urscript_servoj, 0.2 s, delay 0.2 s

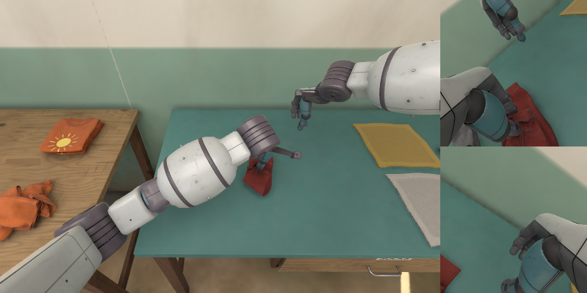R joints 123 49 -123 94 60 -42 64, 831 -295 947, 0 0 -100, 100 -1 0, 49, tips 21 23 153, 30 93 155, 5 93 154. L joints 64 13 -59 104 18 -88 48, 671 -143 885, 0 -1 -100, -96 28 0, 1, tips 19 -44 154, 28 -65 155, 6 -65 155. Torso joints 492. Base. Head 0 46. Camera 189 0 1460, 70 0 -72, 0 -100 0
servoj([2.1500, 0.8601, -2.1517, 1.6432, 1.0448, -0.7337, 1.1253]) # right
rq_move(149) # right
set_thumb([0.021, 0.023, 0.153]) # right
set_index([0.030, 0.093, 0.155]) # right
set_middle([0.005, 0.093, 0.154]) # right
servoj([1.1172, 0.2305, -1.0255, 1.8161, 0.3090, -1.5280, 0.8310]) # left
rq_move(253) # left
set_thumb([0.019, -0.044, 0.154]) # left
set_index([0.028, -0.065, 0.155]) # left
set_middle([0.006, -0.065, 0.155]) # left
set_torso([0.492])
set_base([0.000, 0.000, 0.0000])
set_head([0.0010, 0.7975])

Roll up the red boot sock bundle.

servoj([2.1498, 0.8685, -2.1512, 1.6402, 1.0499, -0.7291, 1.1124]) # right
set_thumb([0.022, 0.023, 0.153]) # right
set_middle([0.006, 0.093, 0.154]) # right
servoj([1.1107, 0.1848, -1.0234, 1.7319, 0.2370, -1.5352, 0.9034]) # left
rq_move(255) # left
set_thumb([0.023, -0.069, 0.146]) # left
set_index([0.029, -0.048, 0.149]) # left
set_middle([0.007, -0.058, 0.152]) # left
set_base([0.000, 0.000, 0.0001])
